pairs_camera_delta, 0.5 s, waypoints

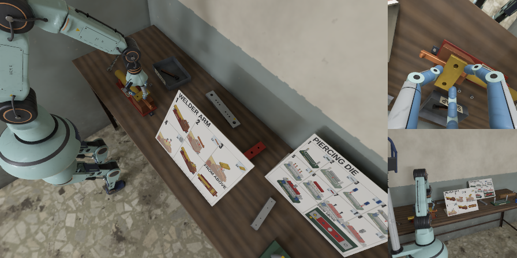R -261 -181 1011, -5 49 87, -64 -68 35, 49, tips 0 -29 151, 30 17 147, -29 17 147. Base. Camera 930, 6 -48 -88

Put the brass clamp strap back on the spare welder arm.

position x=-1 y=+6 z=+10 grip=-15 thumb thumb_x=+0 thumb_y=+16 thumb_z=-5 index index_x=-2 index_y=-11 index_z=-2 middle middle_x=+1 middle_y=-10 middle_z=-2 | base forward=+0 left=+0 turn_left=+0.0
